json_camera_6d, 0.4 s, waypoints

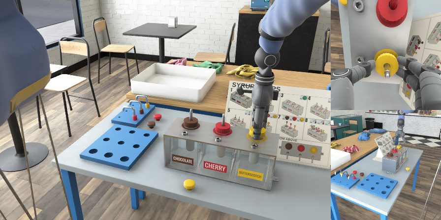R 330 69 1082, 2 90 44, 35 -42 84, 46, tips 0 -34 176, 15 34 178, -15 34 178. Base. Camera 727, -2 -90 -44
{"arm": {"position": [0.330, 0.069, 1.082], "rotation": [-0.936, -0.135, 0.324, 0.350, -0.417, 0.839], "gripper": 0.046, "thumb": [0.000, -0.034, 0.176], "index": [0.015, 0.034, 0.178], "middle": [-0.015, 0.034, 0.178]}, "base": [0.000, 0.000, 0.000]}

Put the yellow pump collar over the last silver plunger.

{"arm": {"position": [0.329, 0.068, 1.084], "rotation": [-0.436, -0.387, 0.812, 0.900, -0.205, 0.385], "gripper": 0.031, "thumb": [0.000, -0.015, 0.171], "index": [0.015, 0.018, 0.174], "middle": [-0.015, 0.018, 0.174]}, "base": [0.001, 0.000, 0.000]}
